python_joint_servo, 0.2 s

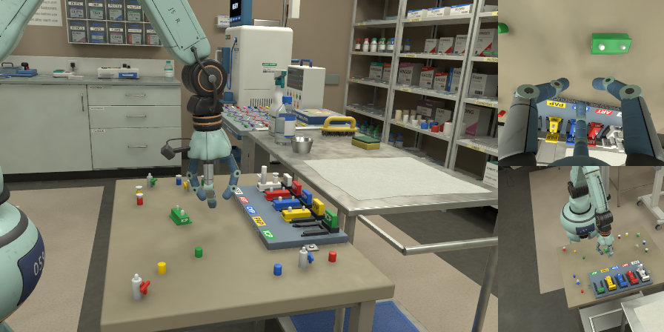R joints -8 21 121 -3 25 -63, 417 58 62, 9 1 -100, 29 96 3, 42, tips 0 -29 146, 25 14 147, -25 14 146. Torso joints 291. Base. Camera 262 -757 374, 26 92 -28, 96 -26 4
arm.servo_j([-0.137, 0.373, 2.117, -0.048, 0.442, -1.100])
arm.gripper.move(0.042)
arm.move_thumb(0.000, -0.029, 0.146)
arm.move_index(0.025, 0.014, 0.147)
arm.move_middle(-0.025, 0.014, 0.146)
torso.move(0.291)
base.move(0.000, 0.000, 0.000)

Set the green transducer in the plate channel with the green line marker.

arm.servo_j([-0.173, 0.328, 2.204, -0.041, 0.453, -1.393])
arm.move_thumb(0.000, -0.030, 0.146)
